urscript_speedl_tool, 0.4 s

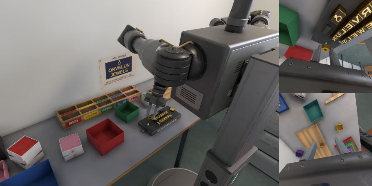R 505 512 1159, 0 100 0, 50 0 -86, 60. L 88 627 716, -25 86 -44, 87 0 -50, 26. Base. Camera 703, 2 55 83, 100 -4 0

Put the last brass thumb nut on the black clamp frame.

speedl(in_tool([0.000, 0.000, 0.000, 0.00, 0.00, 0.00]), a=5) # right
rq_move(115) # right
speedl(in_tool([0.008, -0.001, 0.012, 0.00, 0.01, 0.00]), a=5) # left
rq_move(255) # left
set_base([0.000, 0.000, 0.000])
